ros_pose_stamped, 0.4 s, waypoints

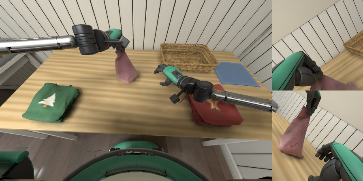R 473 -129 124, 49 29 -82, 71 41 57, 53, tips 15 13 125, 21 80 125, 4 81 125, -13 81 122, -28 83 109. L 554 68 247, 42 -20 -89, -88 17 -45, 0, tips 13 -44 125, 21 -49 125, 1 -53 127, -13 -47 122, -27 -49 110. Base. Head 0 49. Camera 125 0 499, 57 0 -82, 0 -100 0
right_pose: {position: {x: 0.4726, y: -0.1286, z: 0.1241}, orientation: {x: 0.476, y: 0.828, z: 0.258, w: 0.148}}
right_gripper: {position: 0.0528}
right_thumb: {thumb_x: 0.0149, thumb_y: 0.0128, thumb_z: 0.1246}
right_index: {index_x: 0.0212, index_y: 0.0805, index_z: 0.1254}
right_middle: {middle_x: 0.0040, middle_y: 0.0807, middle_z: 0.1254}
right_ring: {ring_x: -0.0128, ring_y: 0.0812, ring_z: 0.1217}
right_little: {little_x: -0.0278, little_y: 0.0834, little_z: 0.1093}
left_pose: {position: {x: 0.5537, y: 0.0684, z: 0.2468}, orientation: {x: -0.609, y: 0.757, z: -0.214, w: 0.105}}
left_gripper: {position: 0.0000}
left_thumb: {thumb_x: 0.0132, thumb_y: -0.0439, thumb_z: 0.1245}
left_index: {index_x: 0.0207, index_y: -0.0492, index_z: 0.1250}
left_middle: {middle_x: 0.0006, middle_y: -0.0526, middle_z: 0.1274}
left_ring: {ring_x: -0.0126, ring_y: -0.0466, ring_z: 0.1220}
left_little: {little_x: -0.0273, little_y: -0.0491, little_z: 0.1095}
base: {forward: 0.0000, left: 0.0000, turn_left: 0.000}
head: {pan: -0.001, tilt: 0.849}

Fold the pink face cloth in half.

right_pose: {position: {x: 0.4724, y: -0.1252, z: 0.1263}, orientation: {x: 0.483, y: 0.828, z: 0.250, w: 0.136}}
right_gripper: {position: 0.0530}
right_thumb: {thumb_x: 0.0149, thumb_y: 0.0126, thumb_z: 0.1246}
right_index: {index_x: 0.0212, index_y: 0.0807, index_z: 0.1254}
right_middle: {middle_x: 0.0040, middle_y: 0.0808, middle_z: 0.1254}
right_ring: {ring_x: -0.0129, ring_y: 0.0818, ring_z: 0.1217}
left_pose: {position: {x: 0.5806, y: 0.0846, z: 0.2285}, orientation: {x: -0.631, y: 0.744, z: -0.196, w: 0.098}}
left_thumb: {thumb_x: 0.0200, thumb_y: -0.0795, thumb_z: 0.1054}
left_index: {index_x: 0.0192, index_y: -0.0313, index_z: 0.1159}
left_middle: {middle_x: 0.0048, middle_y: -0.0376, middle_z: 0.1191}
left_ring: {ring_x: -0.0126, ring_y: -0.0474, ring_z: 0.1219}
left_little: {little_x: -0.0271, little_y: -0.0495, little_z: 0.1095}
base: {forward: 0.0000, left: 0.0001, turn_left: 0.000}
head: {pan: -0.001, tilt: 0.848}
